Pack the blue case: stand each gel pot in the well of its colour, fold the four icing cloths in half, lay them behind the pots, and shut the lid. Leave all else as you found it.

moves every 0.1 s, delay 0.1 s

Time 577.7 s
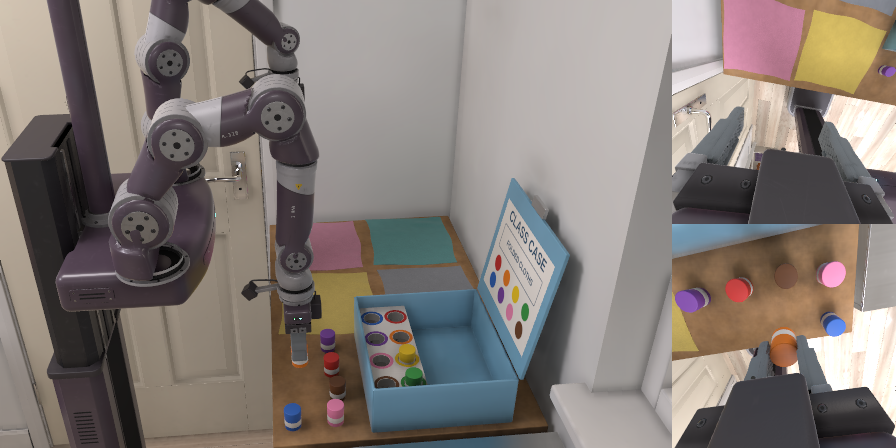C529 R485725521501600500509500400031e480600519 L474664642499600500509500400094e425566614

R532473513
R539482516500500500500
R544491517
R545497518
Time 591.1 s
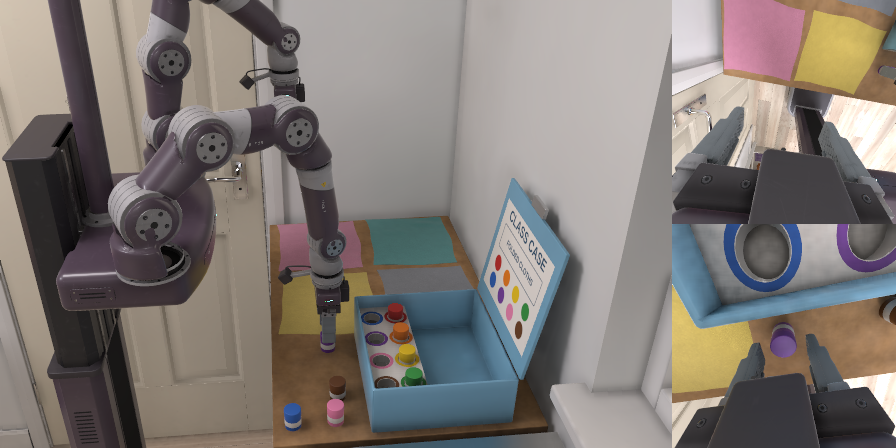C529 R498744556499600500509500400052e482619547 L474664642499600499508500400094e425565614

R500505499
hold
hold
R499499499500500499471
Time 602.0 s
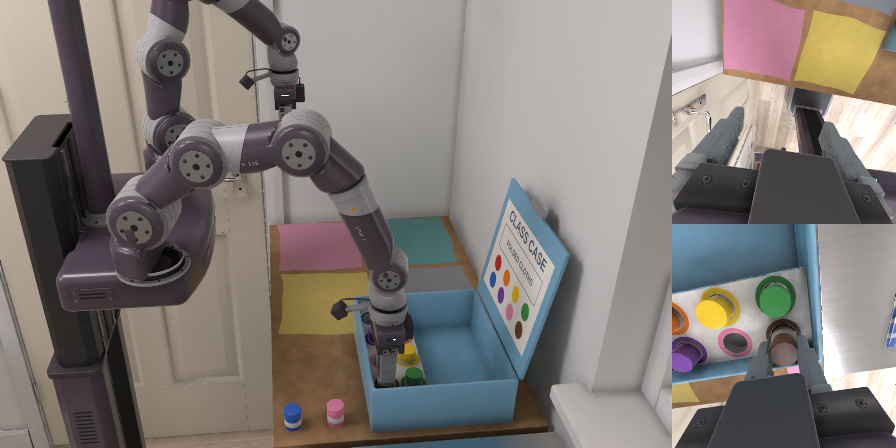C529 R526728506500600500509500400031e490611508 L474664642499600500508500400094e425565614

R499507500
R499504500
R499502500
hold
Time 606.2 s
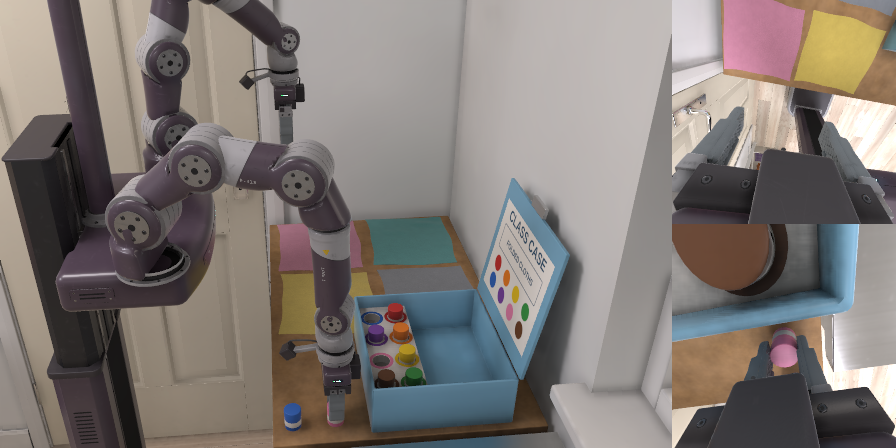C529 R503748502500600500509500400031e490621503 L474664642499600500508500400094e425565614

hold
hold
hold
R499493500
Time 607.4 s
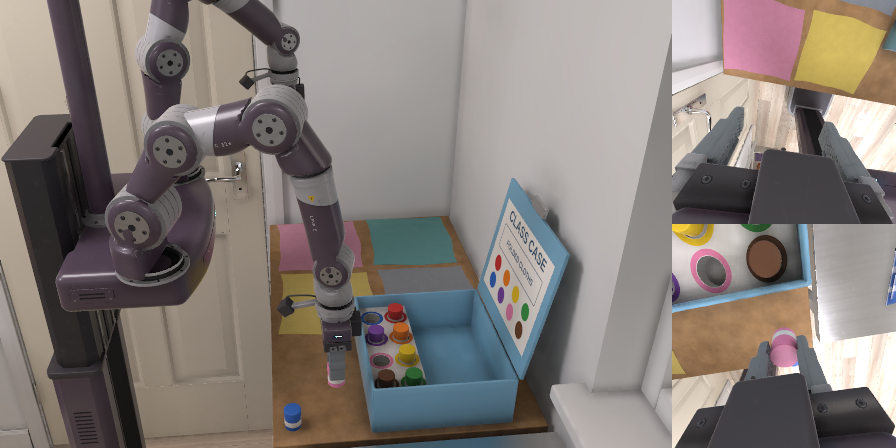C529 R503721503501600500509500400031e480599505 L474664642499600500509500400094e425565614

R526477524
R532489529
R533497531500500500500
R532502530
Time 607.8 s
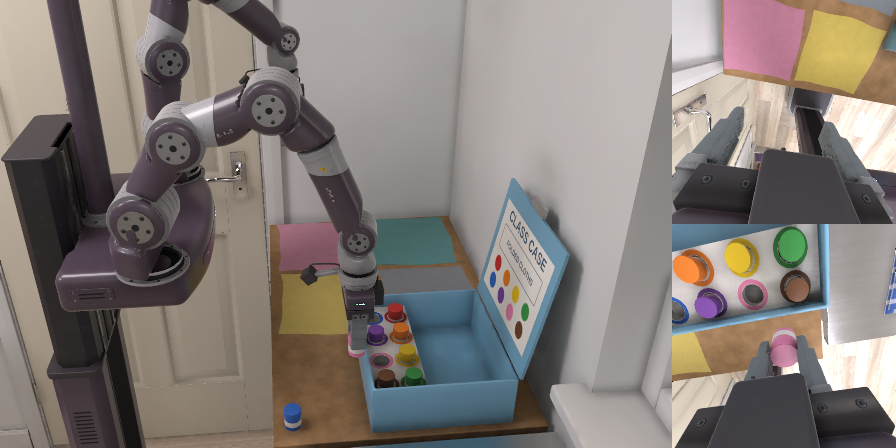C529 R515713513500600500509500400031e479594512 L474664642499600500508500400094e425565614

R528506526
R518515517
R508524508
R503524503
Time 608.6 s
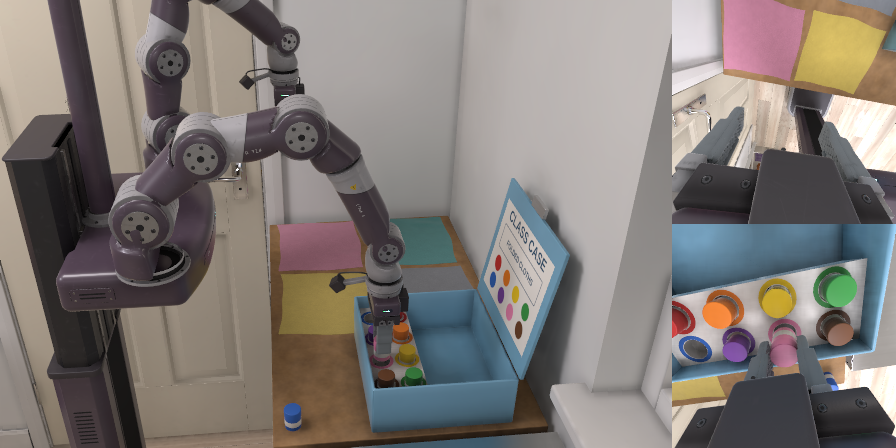C529 R525726523500600500509500400031e489608519 L474664642499600500508500400094e424565614

R499501500
hold
hold
R498499499
R498500499
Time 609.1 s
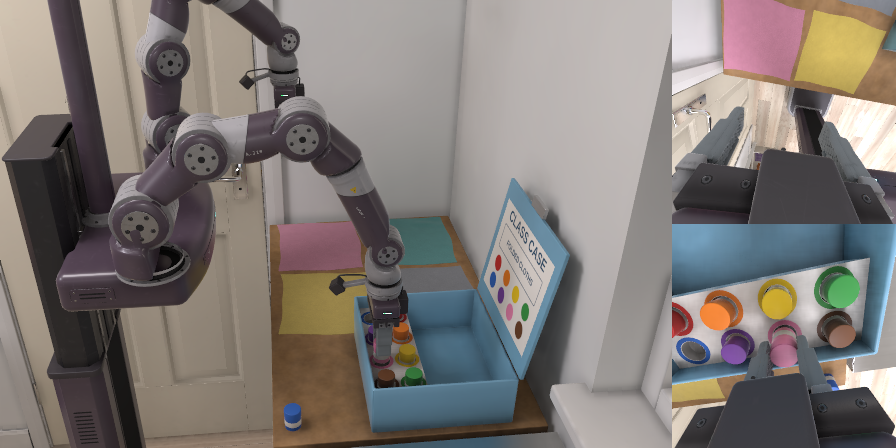C529 R525726523500600500509500400031e489609519 L474664642499600500508500400094e425565614

R499503499
R499506499
R499508499
R499509500
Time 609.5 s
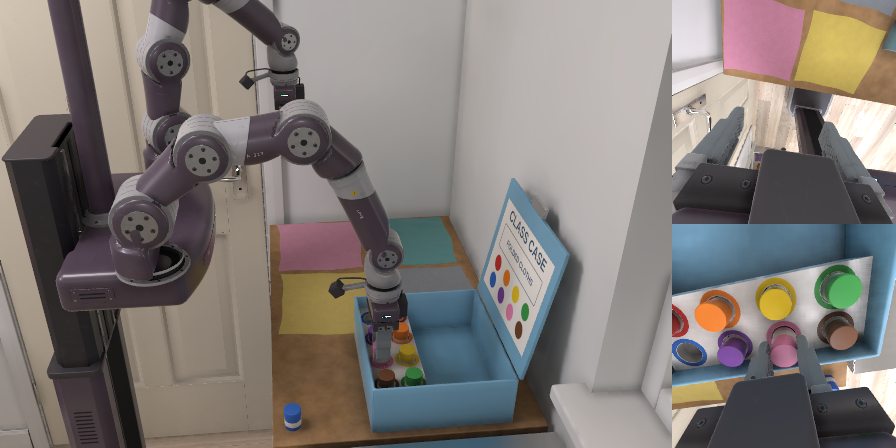C529 R525729523500600500509500400031e490610519 L474664642499600500508500400094e425565614

R499507500
R499504500
hold
R499500500
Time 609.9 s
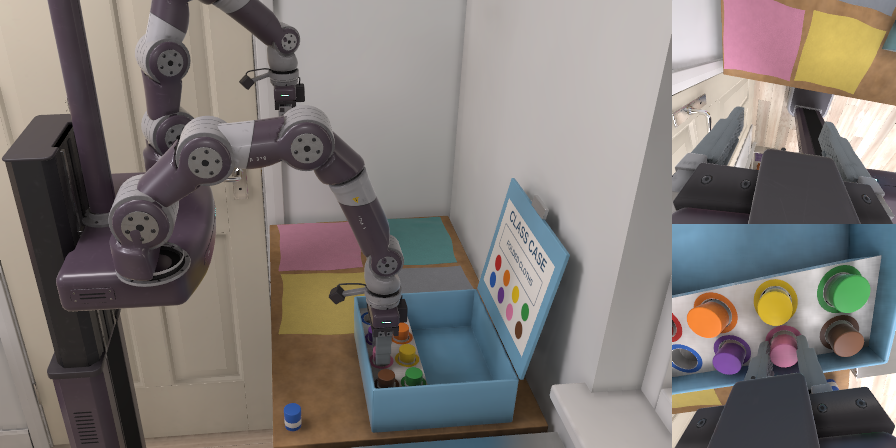C529 R525732523500600500509500400031e491613519 L474664642499600500508500400094e425565614

hold
hold
R499499499500500500510
R499499499500500500508
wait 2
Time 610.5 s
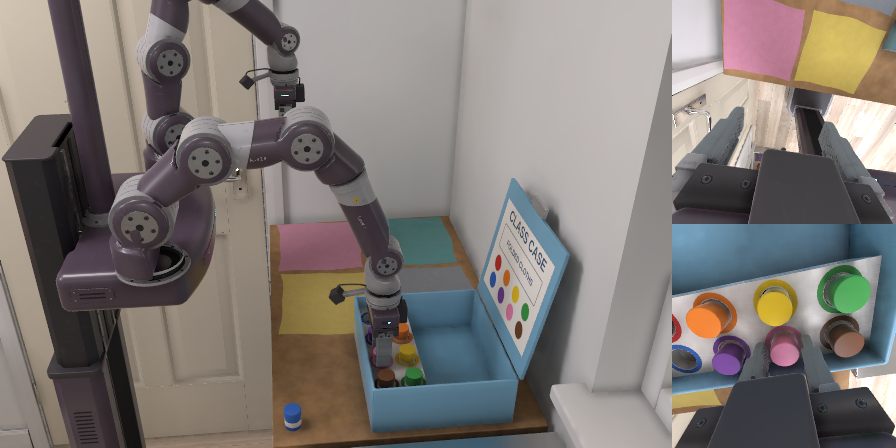C529 R525732523500600500509500400039e491613519 L474664642499600500508500400094e425565614

hold
hold
R499492500
R499484500
R498474499
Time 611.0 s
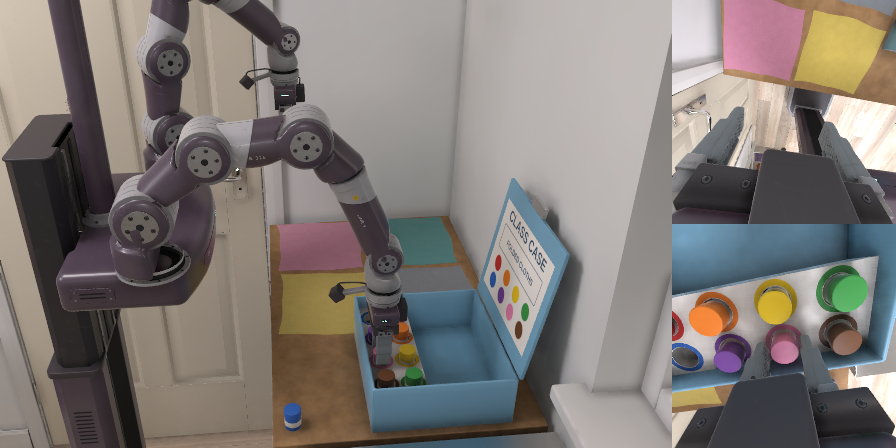C529 R525730523500600500509500400039e490612519 L474664642499600500508500400094e425565614

R495467497500500500503
R482471491
R469481484
R461491479
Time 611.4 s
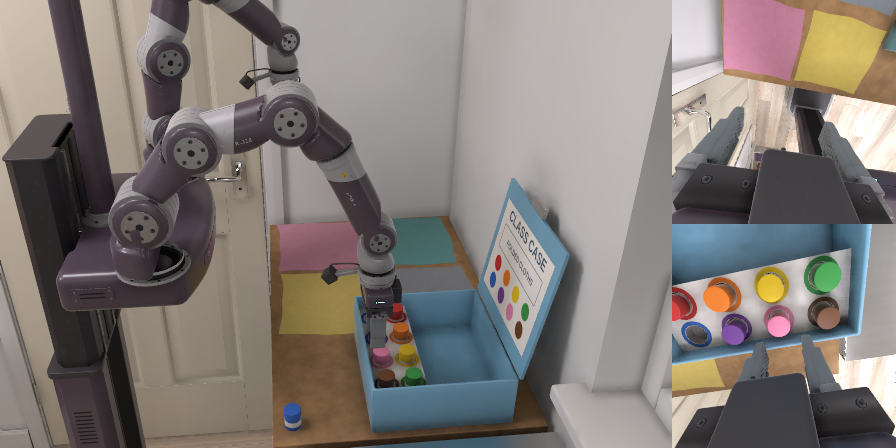C529 R520718521500600500509500400042e485602518 L474664642499600499508500400094e425565614

R458497477500500501505
R456500477
R456500477
R457500478
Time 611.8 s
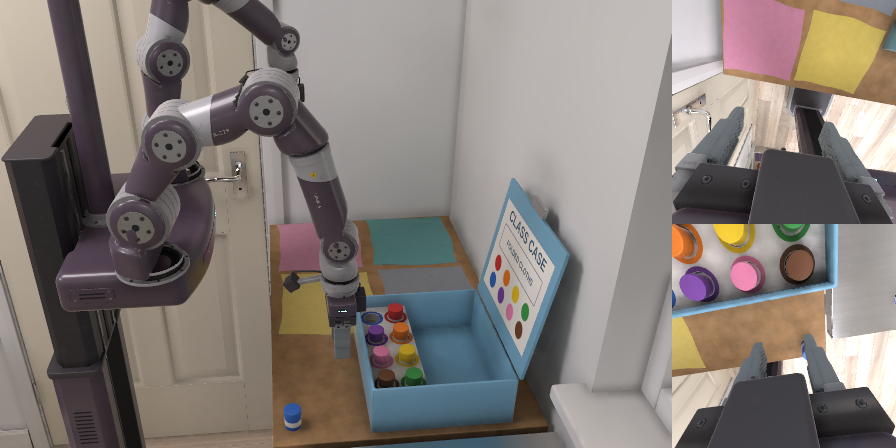C529 R503717511500600500510500400047e478595512 L474664642499600499508500400094e425565614

R457501478500500500504
R460508479
R464518481e506511479 Le499500500
R477531488e517526483 Le500500499
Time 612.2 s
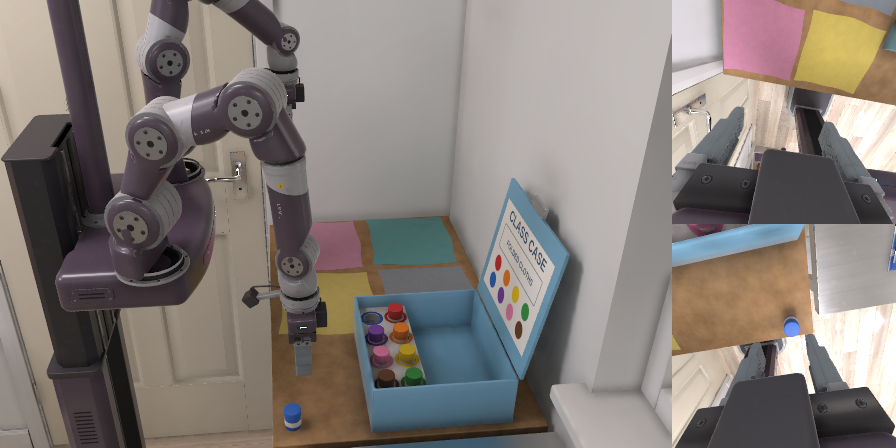C529 R486719501501600500509500400051e472592504 L473664642499600499508499400094e425565614

R490541495
R498543499
R499540501500500500500
R499533501
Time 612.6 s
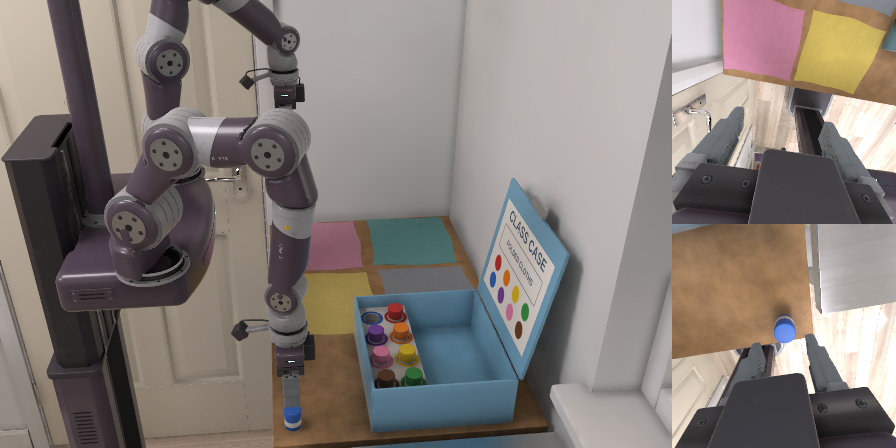C529 R482736499500600500509500400051e481607499 L474664642499600500508500400094e425565614

R498526500
R499518500
R499512500
R499506500
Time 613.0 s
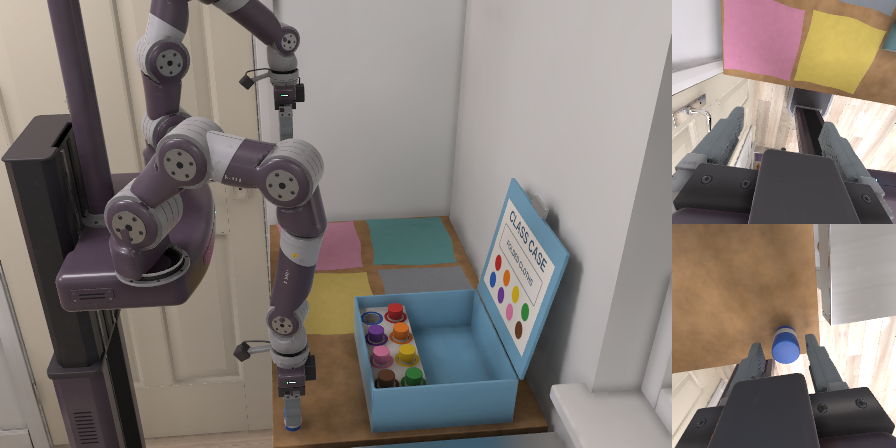C529 R482747499500600500510500400051e486619498 L474664642500600500509500400094e425565614

hold
hold
R499499500500500500471
hold
hold
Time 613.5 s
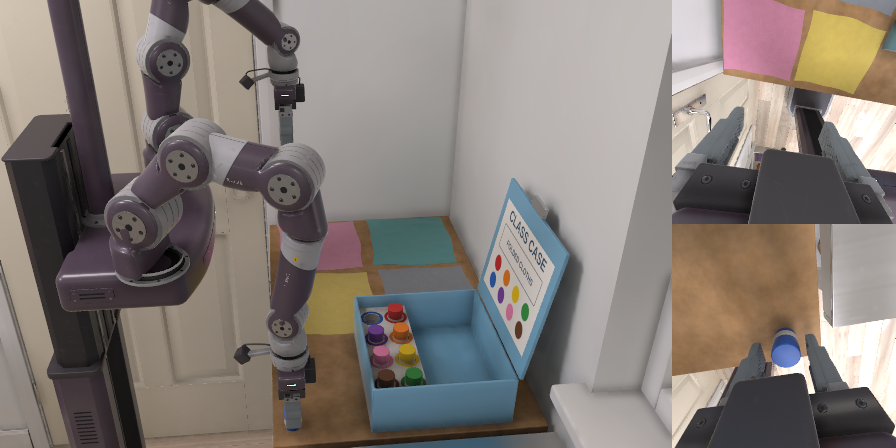C529 R482748499500600500510500400043e486620497 L474664642499600500508500400094e425565614

hold
hold
hold
R499492500
R499483500
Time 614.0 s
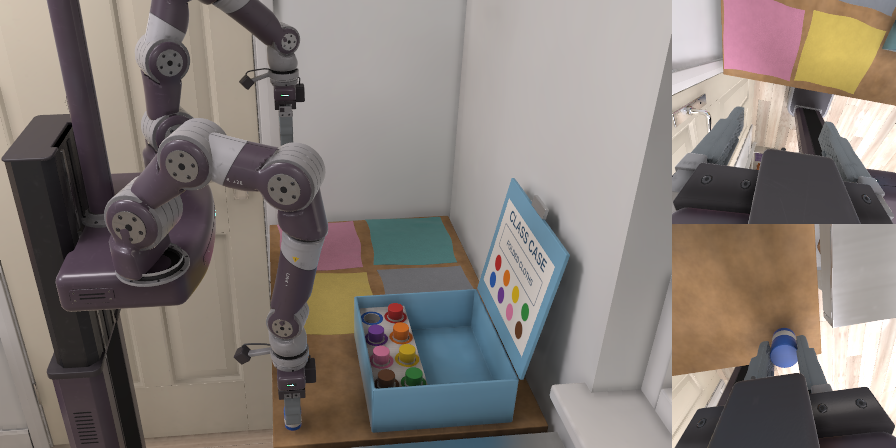C529 R482748499500600500510500400031e486620498 L474664642499600500508500400094e425565614

R499472500
R498463500
R498455500
R500451501
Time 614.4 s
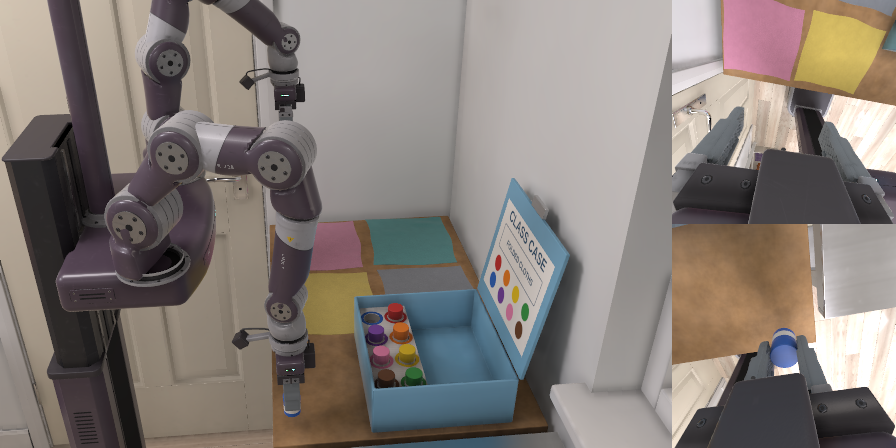C529 R482736499500600500510500400031e482609498 L474664642499600500508500400094e425565614

R504453507
R510458515
R518471526
R524484536
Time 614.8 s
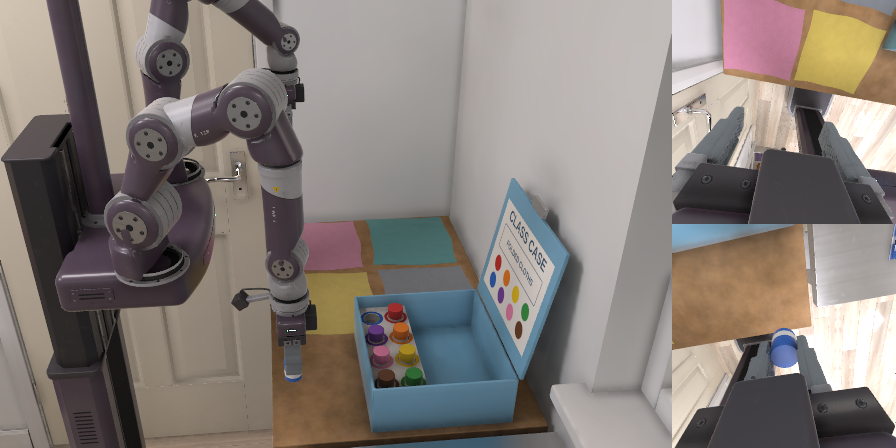C529 R484717502500600500509500400031e472591504 L473664642499600500508500400094e425565614

R528493541500500500500
R530498543
R530499543
R529499543
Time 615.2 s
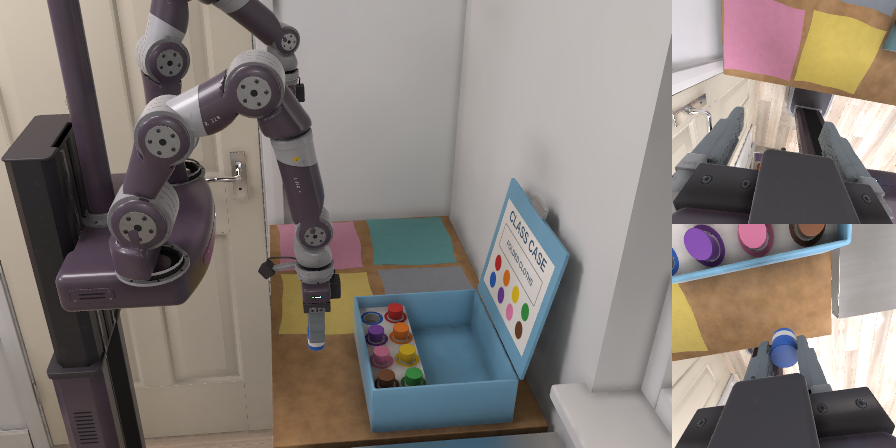C529 R495713519500600499509499400031e473589517 L474664642499600500508500400094e425565614

R528499542
R528499542
R529499542
R529500542
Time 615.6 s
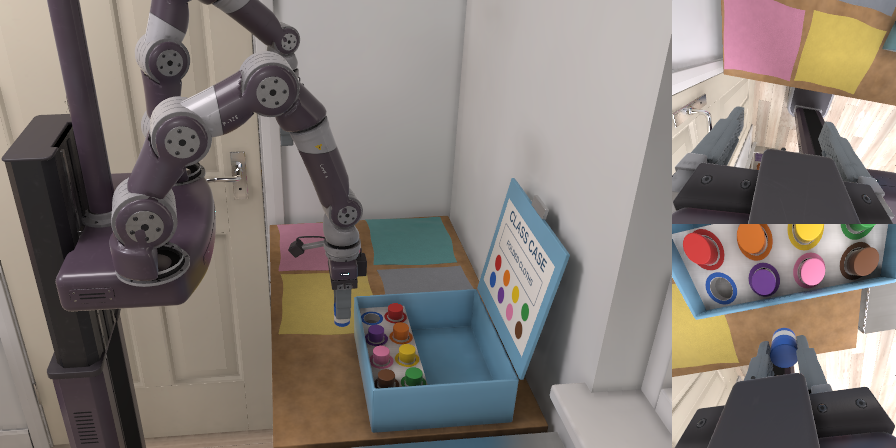C529 R507712537500600499509499400031e476593528 L474664642499600500508500400094e425565614

R528501541
R525504537
R517514525
R509524513
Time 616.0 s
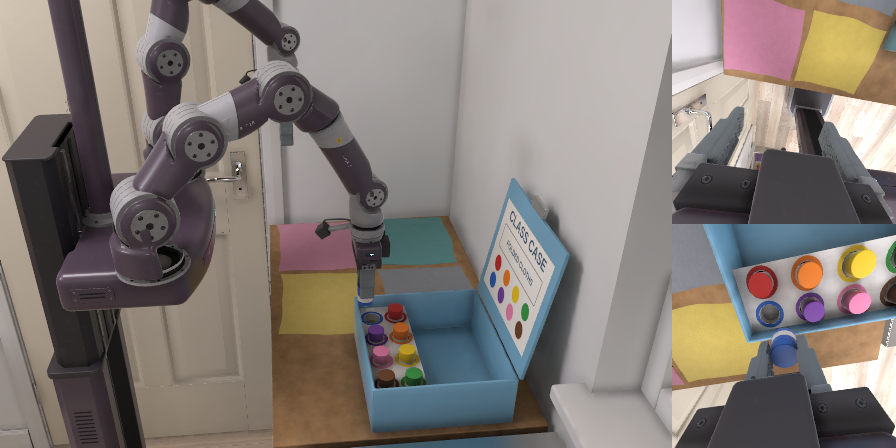C529 R519713554499600500510500400031e481600538 L474664642499600500508500400094e424565614

R503525505
R500522501
R499516500
R499510500
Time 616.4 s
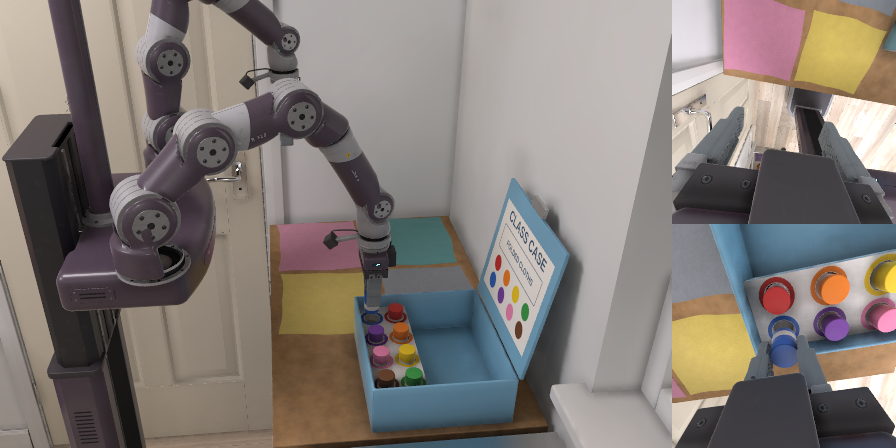C529 R522723558500600500510500400031e485609541 L474664642499600500508500400094e424565614

R499504499
hold
hold
hold
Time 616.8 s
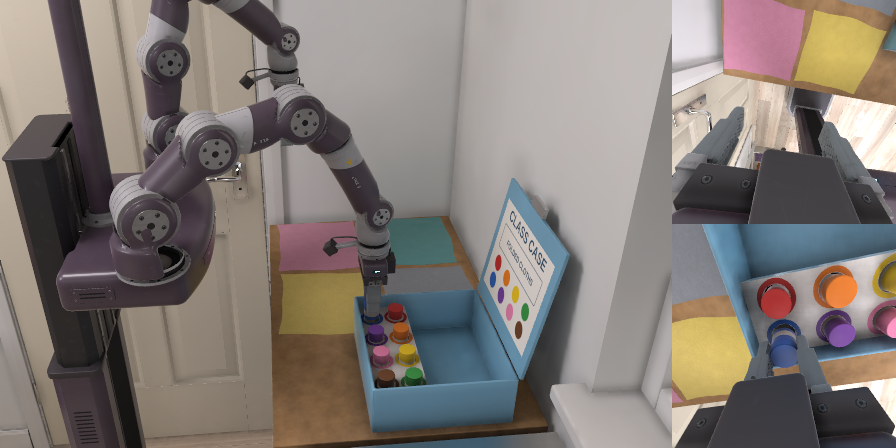C529 R522726558500600500509500400031e486611541 L474664642499600499508500400094e424565614

hold
R499500500
R499501500
R499503499
R499506499
R499508499
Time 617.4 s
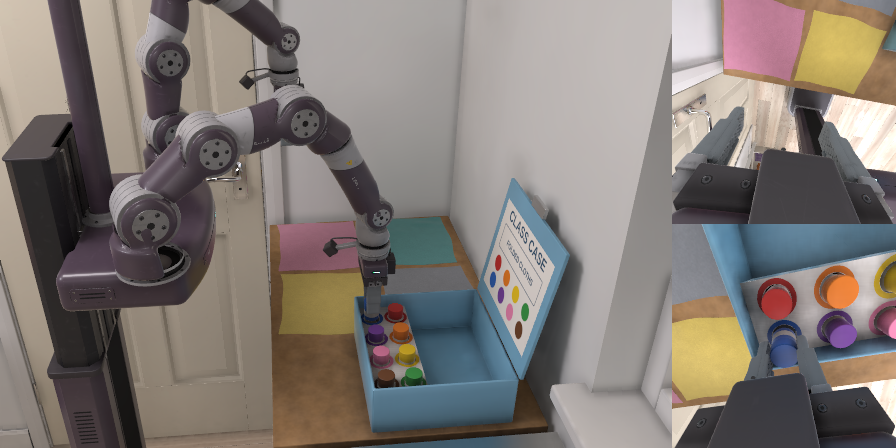C529 R522727558500600500509500400031e486612541 L474664642499600499508500400094e425565614

R499509499
R499507499
R499505500
hold
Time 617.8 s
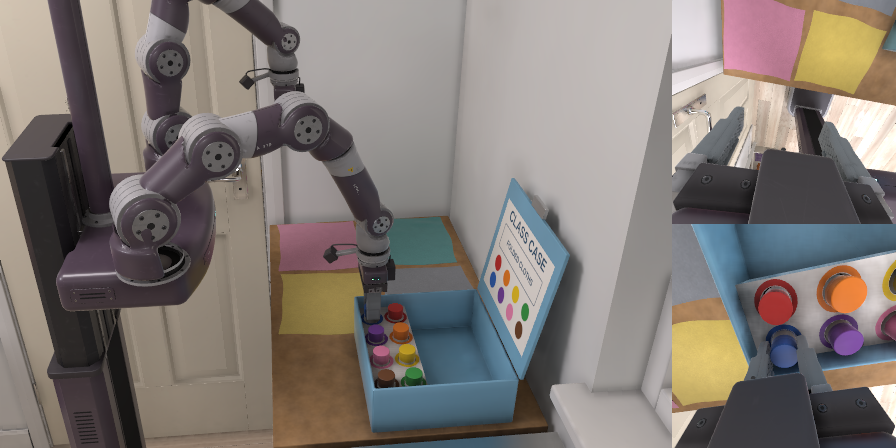C529 R522731558500600500509500400031e487615542 L474664642499600499508500400094e424565614

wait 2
R499499499
hold
R499499498
hold
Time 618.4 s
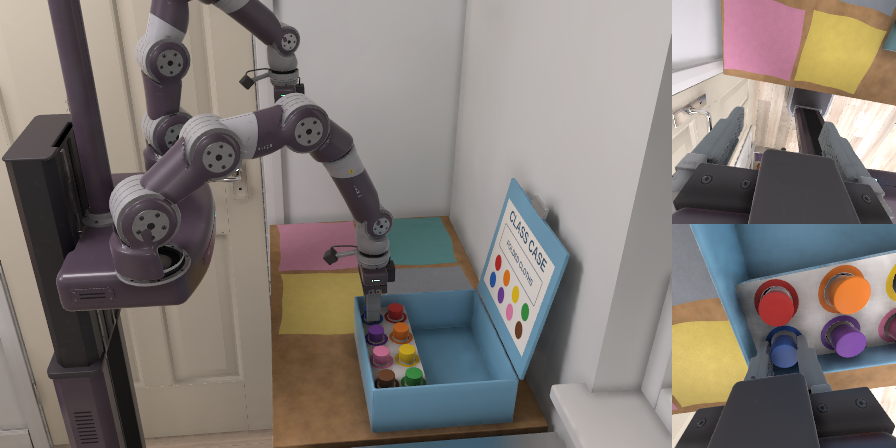C529 R522732558500600500509500400031e487615542 L474664642499600499508500400094e424565614

hold
hold
R499499499500500500510
R499499499500500500509
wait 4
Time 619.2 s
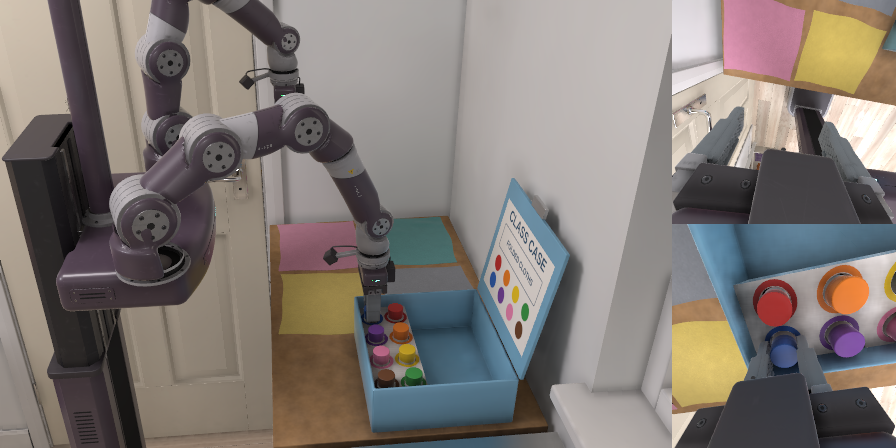C529 R522732558500600500509500400036e487615542 L474664642499600499508500400094e424565614

hold
hold
R499496499500500500484 L498503498500497500500
R499491499500500500488 L498509496500494500495
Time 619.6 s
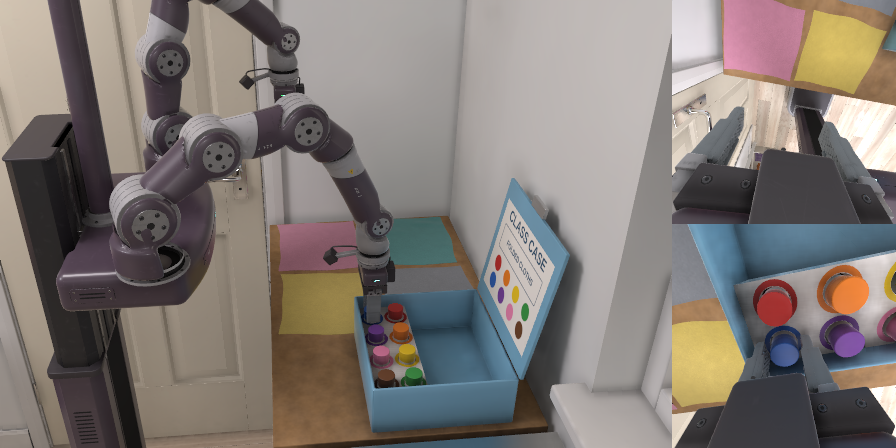C529 R522732558500600500509500400032e487615542 L474664642499600499509500400094e425565614

R499485499 L497515494500491500500
R499481499500500500503 L496520493500488499494
R499477500 L496524492501485499500
R498476500500500500505 L496526491501484500495
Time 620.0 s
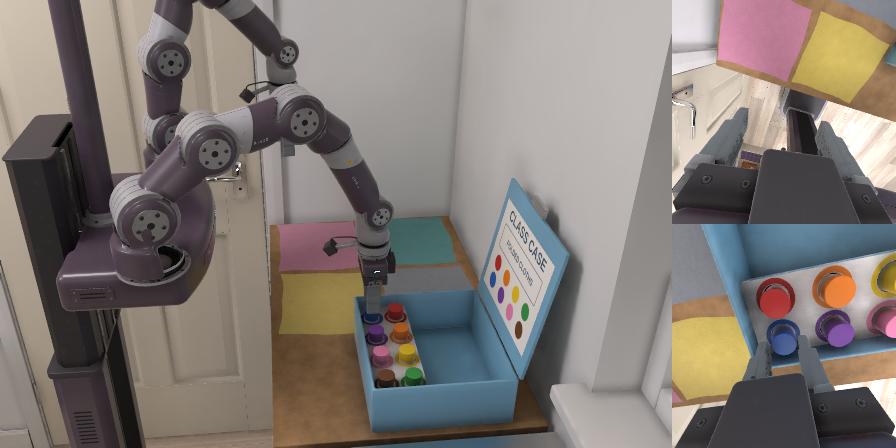C529 R522725558500600500509500400035e486611541 L473672640500600499524500403085e427566615

R493476501 L496528490500483500500
R490479502500498500500 L496529490500483499497
R487486503500492500500 L495525491500484499500
R484492504500486500504 L495521492500485499497
